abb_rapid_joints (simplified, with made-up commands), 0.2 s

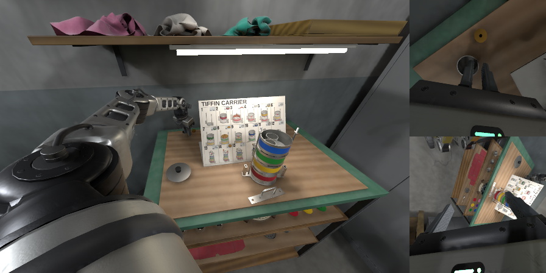R joints 144 89 -87 124 -35 103 -127, 222 -260 1267, 11 52 -85, -13 85 50, 110. L joints 82 66 -109 42 -67 57 -17, 469 639 898, 24 5 -97, 21 -98 0, 18. Torso joints 463. Base. Head 49 35. Camera 98 66 1353, 54 61 -58, 75 -66 0
T_ROB_R: MoveAbsJ [143.5,88.7,-86.7,124.4,-34.9,103.1,-126.6], v10, fine, tool0;
T_ROB_R: g_MoveTo 110.0;
T_ROB_L: MoveAbsJ [81.8,66.2,-108.8,41.6,-67.2,56.8,-17.2], v10, fine, tool0;
T_ROB_L: g_MoveTo 17.7;
Set_torso [463.1];
Set_base [0.0,0.0,0.0];
Set_head [48.6,35.5];

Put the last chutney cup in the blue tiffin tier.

T_ROB_L: MoveAbsJ [81.8,66.2,-108.8,41.5,-67.2,56.8,-17.2], v10, fine, tool0;
T_ROB_L: g_MoveTo 0.0;
Set_head [48.5,35.5];
